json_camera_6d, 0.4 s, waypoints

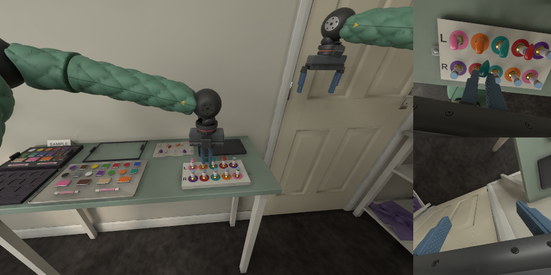R 430 -189 608, 0 87 49, -100 -3 6, 110. L 0 82 559, 0 87 50, 100 1 -1, 14. Camera 433, 0 -87 -49
{"right": {"position": [0.430, -0.189, 0.608], "rotation": [-0.067, 0.491, -0.869, -0.998, -0.032, 0.059], "gripper": 0.110}, "left": {"position": [0.000, 0.082, 0.559], "rotation": [0.016, -0.500, 0.866, 1.000, 0.008, -0.014], "gripper": 0.014}}

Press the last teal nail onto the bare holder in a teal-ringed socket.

{"right": {"position": [0.429, -0.189, 0.608], "rotation": [-0.066, 0.491, -0.869, -0.998, -0.032, 0.058], "gripper": 0.110}, "left": {"position": [0.034, 0.104, 0.539], "rotation": [-0.149, -0.492, 0.858, 0.989, -0.074, 0.129], "gripper": 0.009}}
